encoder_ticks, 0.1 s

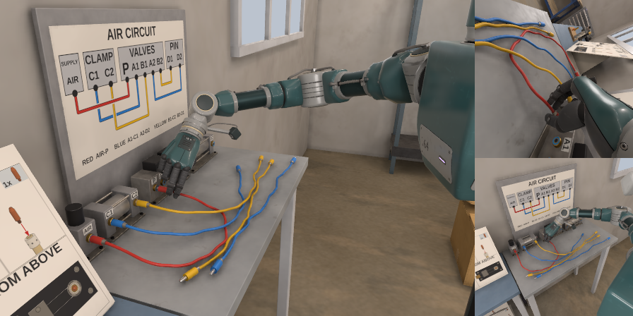R joints 66 53 -73 81 112 -54 -86, 613 -187 42, 36 7 -93, -4 100 6, 14, tips 15 32 125, 24 62 125, 7 60 126, -10 40 66, -22 39 60. Torso joints 720. Base. Camera 356 611 454, 12 -92 -37, -99 -12 0
2802,2651,1214,2969,3318,1434,1073,14,15,32,125,24,62,125,7,60,126,-10,40,66,-22,39,60,720,0,0,2048

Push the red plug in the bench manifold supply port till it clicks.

2802,2652,1214,2969,3318,1433,1073,5,15,37,124,24,57,125,7,54,126,-10,40,66,-21,39,60,720,0,0,2048
